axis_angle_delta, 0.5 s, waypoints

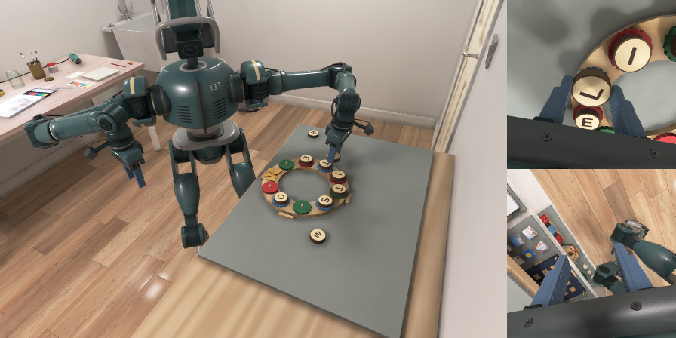R 373 -233 156, 0 0 -100, -84 -54 0, 54. L 354 418 88, -9 -8 -99, 68 -73 -1, 45. Base. Camera 1196 -4 760, -78 13 -62, 21 97 -7

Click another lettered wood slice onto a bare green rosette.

right position: 0.0 0.0 0.0
left position: -4.6 -11.0 0.0; rotation: 0.00 0.01 -1.00 53.0; gripper: 3.6
base: 0.0 0.0 0.0
